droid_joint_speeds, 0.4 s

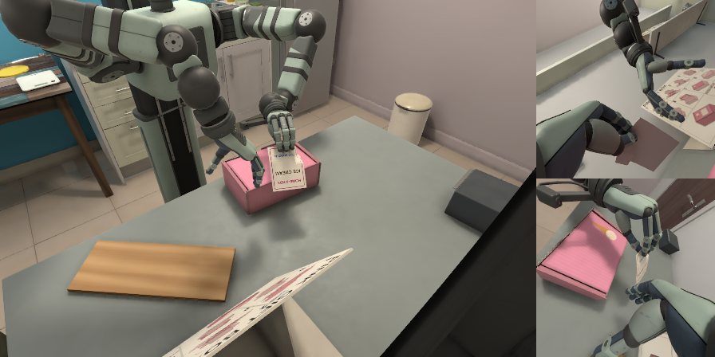R joints 129 33 49 94 50 -25 -75, 523 -187 968, -18 -25 -95, 64 71 -31, 81, tips 12 -10 103, 18 89 104, 3 89 106, -11 90 102. L joints 98 16 40 105 -62 45 -103, 557 -69 987, 69 -52 -50, -39 31 -87, 0, tips 13 -36 103, 17 -45 105, 4 -46 105, -10 -44 102. Torso joints 690. Base. Camera 924 -494 1379, -53 54 -65, 73 68 -3

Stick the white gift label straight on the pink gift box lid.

[-0.01, -0.02, 0.00, -0.02, 0.00, -0.01, 0.00, 0.00, 0.000, 0.000, 0.000, 0.000, 0.000, 0.000, 0.000, 0.000, 0.000, 0.000, 0.000, 0.000, 0.00, 0.01, 0.00, -0.01, 0.01, -0.01, 0.02, 1.00, -0.002, -0.002, 0.000, 0.000, 0.000, 0.000, 0.000, 0.003, -0.002, -0.003, -0.001, -0.001, 0.000, -0.129, -0.244, 0.498]
